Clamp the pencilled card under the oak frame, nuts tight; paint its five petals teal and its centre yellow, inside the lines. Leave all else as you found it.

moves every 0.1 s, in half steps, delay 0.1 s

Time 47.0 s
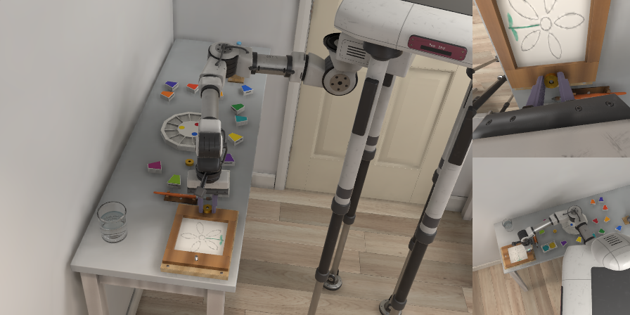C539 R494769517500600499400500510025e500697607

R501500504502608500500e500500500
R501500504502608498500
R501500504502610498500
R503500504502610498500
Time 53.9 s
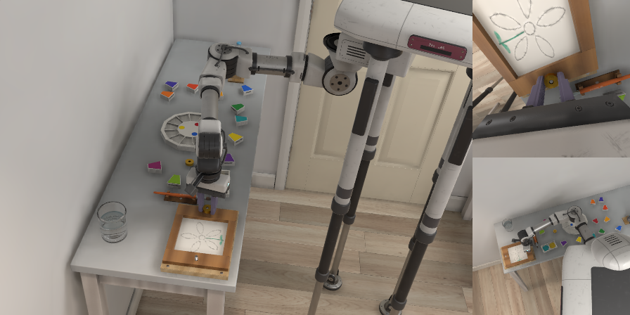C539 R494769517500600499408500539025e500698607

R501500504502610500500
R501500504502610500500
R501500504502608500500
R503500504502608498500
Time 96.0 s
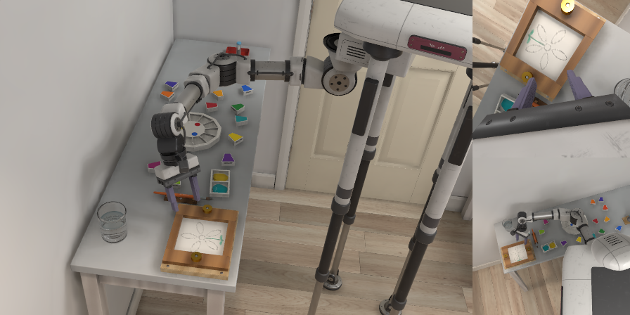C539 R479757511526592471422502437060e501708611

R489504540491464491500
R490506542493466491500
R491506542495466491500
R491504540494464489500
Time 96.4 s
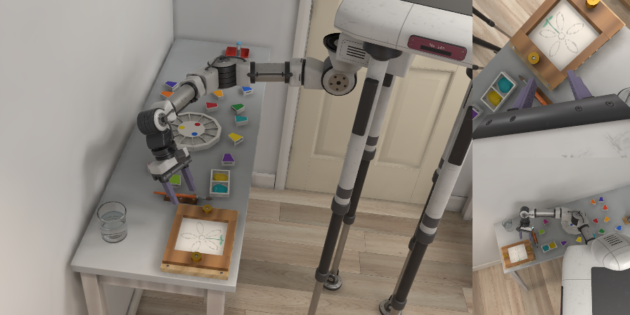C539 R477758520539588473441502419060e501712613

R489506540494464489500
R490506542494464489500
R490506542494466489500
R491508540494466489500
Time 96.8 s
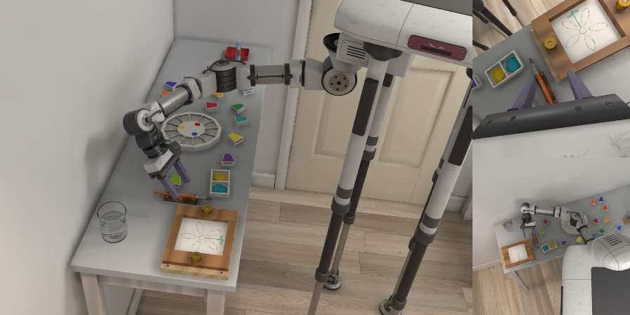C539 R475759529552583482465501406060e501714611

R491510536497470490500e499494480
R492512529497474492500e497484480
R494514519499484496500
R497516510500492498500
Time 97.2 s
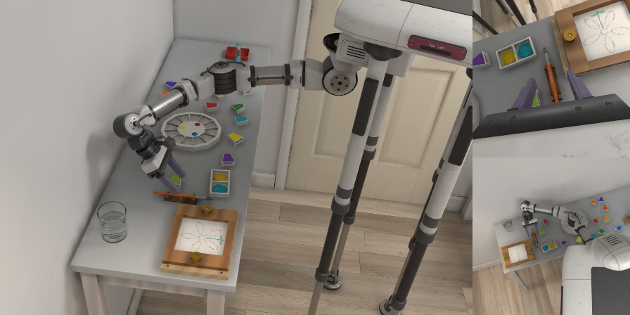C539 R473761536561579491485500401060e501713607

R499512504
R498506502
R500502500
hold
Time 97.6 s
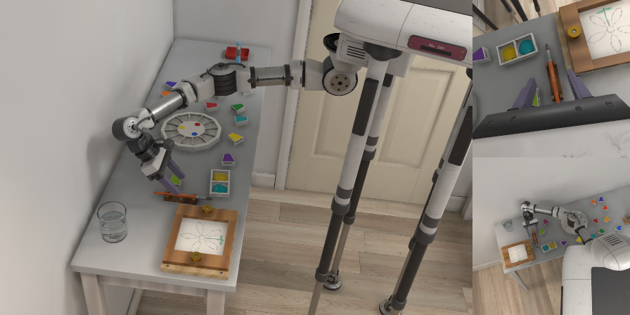C539 R473763537561579492487500401060e501714606

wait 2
R504504499500500498493
R510510499499498496473
R518520498499498490500
R524530495498498486466e503520492
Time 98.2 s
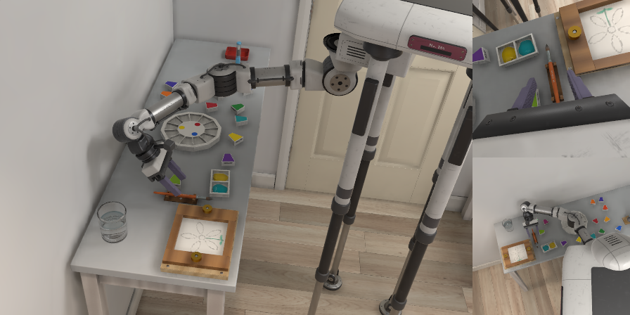C539 R474764537562578492487500401060e501715606

R522538497498498488500e503520494
R514536498499498492500
R508530499
R502520500
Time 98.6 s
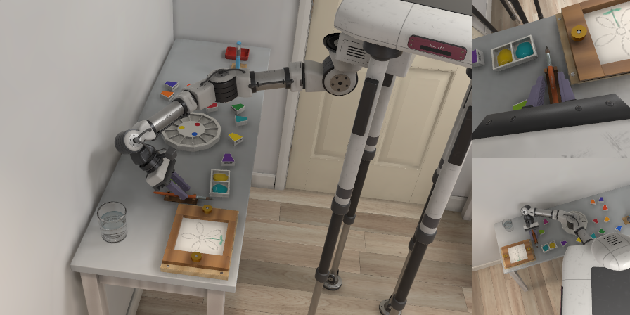C539 R478771536569572492489500401026e502719605

R500510500
hold
hold
R500498500500500500474
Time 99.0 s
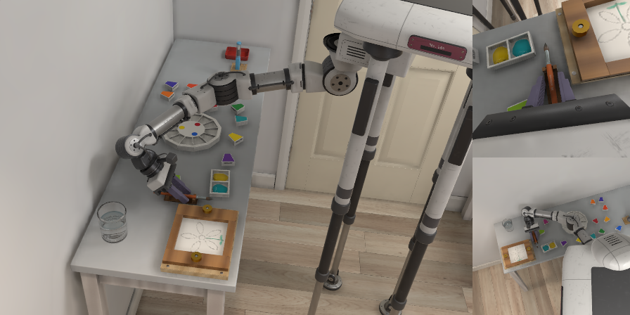C539 R479774536569572492489500401026e502720604

hold
hold
hold
hold
hold
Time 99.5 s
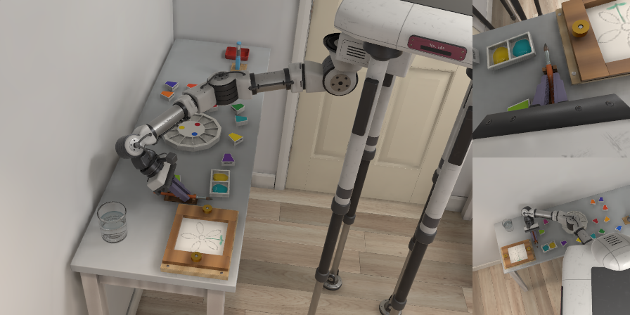C539 R479774536569572492489500401009e502720604

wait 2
R500490500
R500478500500502502500
R503462504501502510500
R507454507502502518500
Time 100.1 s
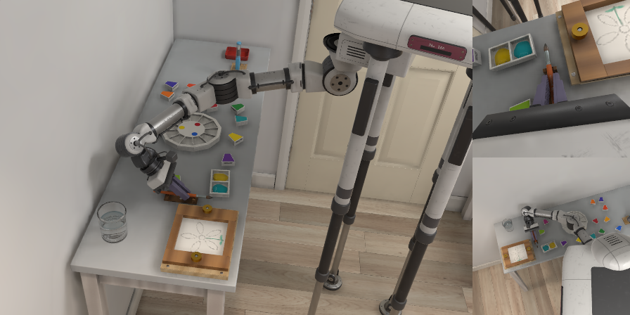C539 R479772536569572492488500401009e502719605

R512460511505504525500
R514470510506506531500
R514476512507506535500
R514478514505504536500
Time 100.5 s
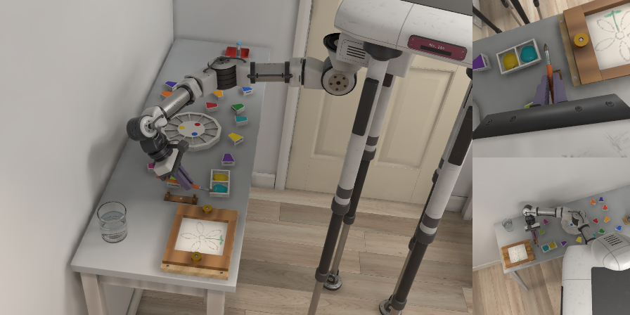C539 R481764538554584493485501401009e501712616

R514478514505504536500
R514480512507506535500
R514480512507506535500
R514480512507504535500
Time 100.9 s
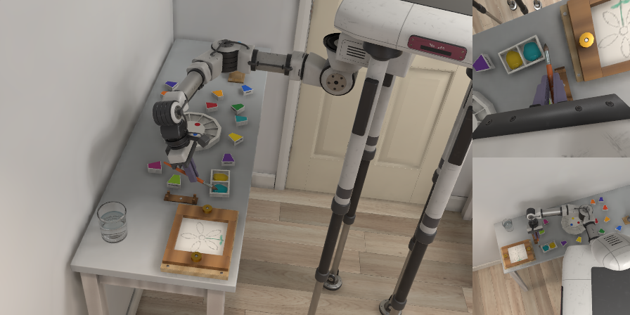C539 R484759540529596496481501402009e503703627

R515480510507504535500
R517482510509504535500
R517484510509504535500
R517486510509506535500
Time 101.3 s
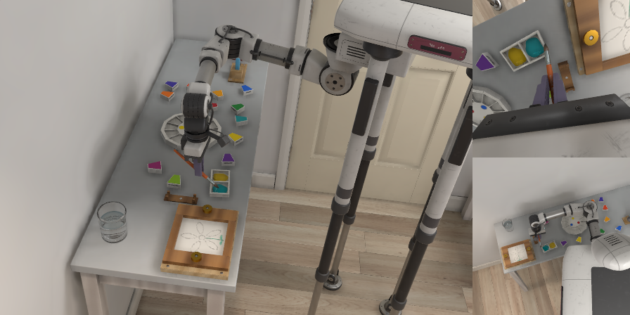C539 R487755543502600501478501403009e505693631

R519488509509506535500
R521488509511504535500
R523488509511504535500
R523490509511506535500
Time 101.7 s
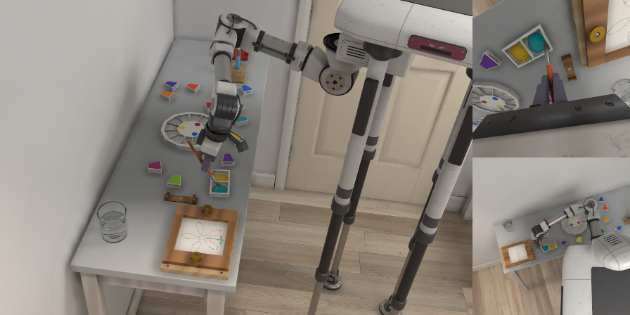C539 R491752545476597508474501404009e506683630

R525492507511506535500
R525492507513504535500
R525492507513504535500
R525490507511506533500
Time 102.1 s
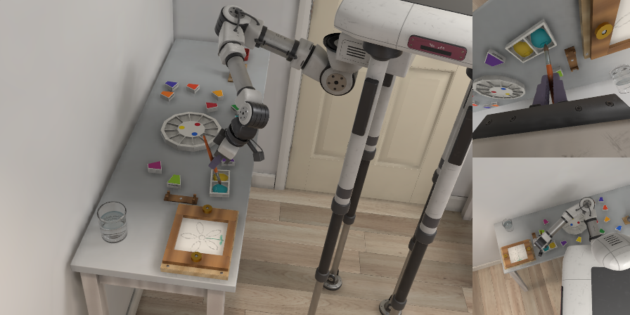C539 R496750546452586517470501405009e507675622

R523494507508504531500
R519500506507504525500
R512510502504502516500
R506516501503502508500
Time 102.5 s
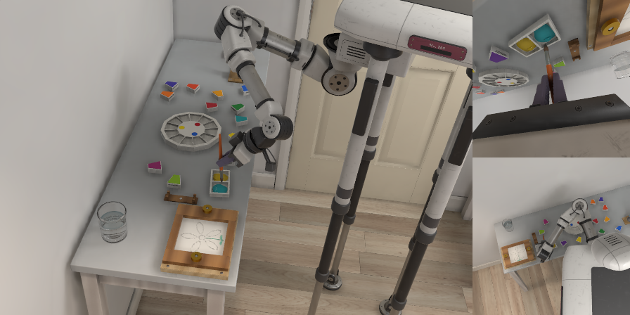C539 R501749548434572524466500406009e507671610

R502514502
hold
R500502500
hold
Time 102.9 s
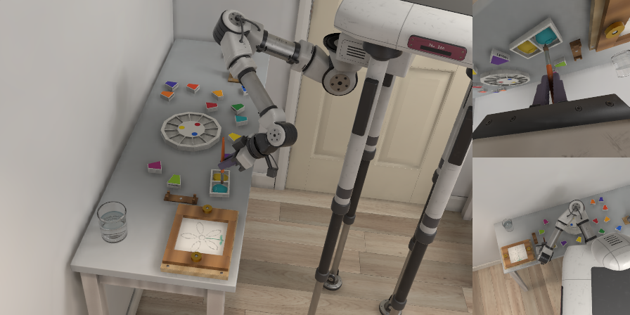C539 R502752548432569525465500406009e506672607

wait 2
R500502500
R498506500
R498508500
R498508500
R498508498500500498500
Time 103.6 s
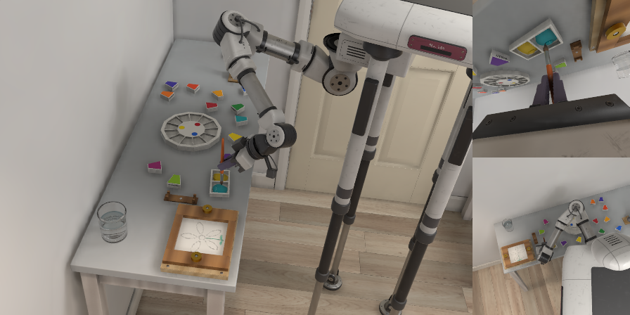C539 R502753548432569525465500406009e506673606

R496510499
R496510501
R498508500
R498508500
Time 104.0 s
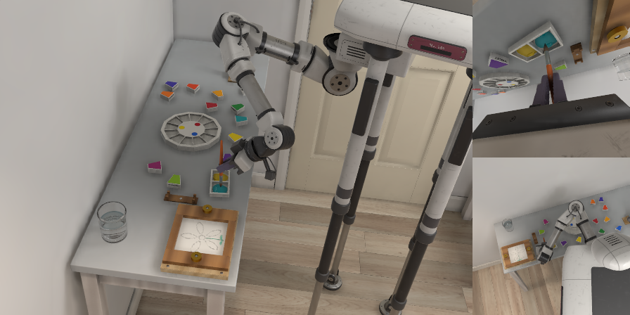C539 R501755548433570525465500406009e505674606

R500510500
R500510500
R500510500
R500500500
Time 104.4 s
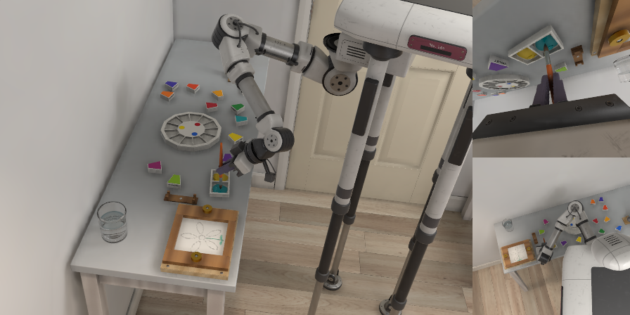C539 R501756548433570525465500406009e505675606

hold
hold
hold
hold
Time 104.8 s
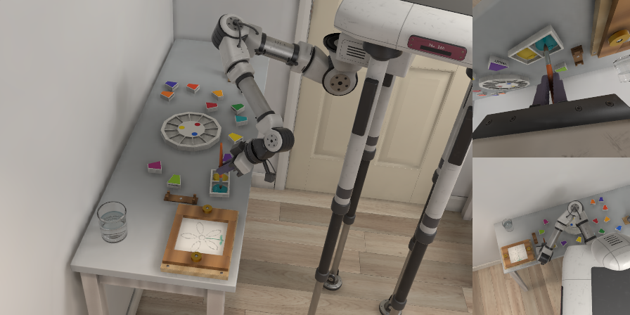C539 R501756548433570525465500406009e505675606

hold
R501500504
R503502508
R506502511
R506502513500500498500
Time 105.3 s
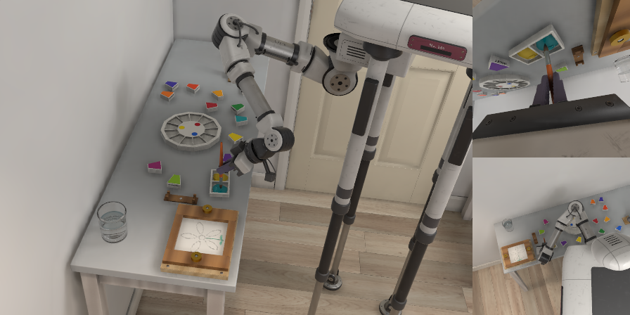C539 R501756548433570525465500406009e505675606

R501502506
R497502492
R494502483
R493502479
